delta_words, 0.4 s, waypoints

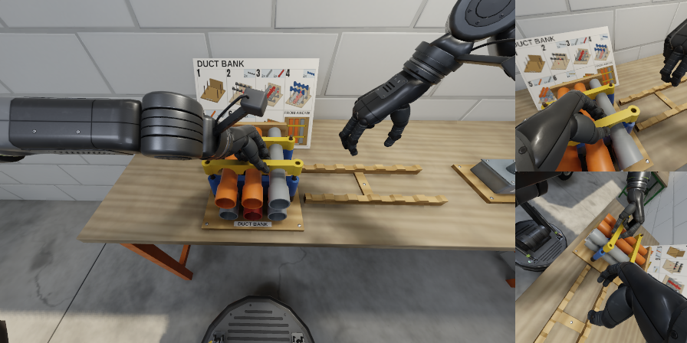R 247 248 292, 27 96 1, -96 27 1, 56, tips 15 11 125, 24 82 125, 6 82 125, -10 40 66, -22 39 60. L 16 288 273, 52 86 -5, -7 -1 -100, 13, tips 15 -34 126, 20 -62 127, 5 -61 126, -10 -40 66, -21 -39 60. Base. Head 1 39. Camera 449, 0 76 66, 100 0 0

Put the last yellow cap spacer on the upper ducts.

R right 0t500500500i500500500m500500500r500500500l500500500 L down 26 away 1 tipaway 0 close 13t499484496i499507498m500510496r500500500l500500500 B500500500 E499499
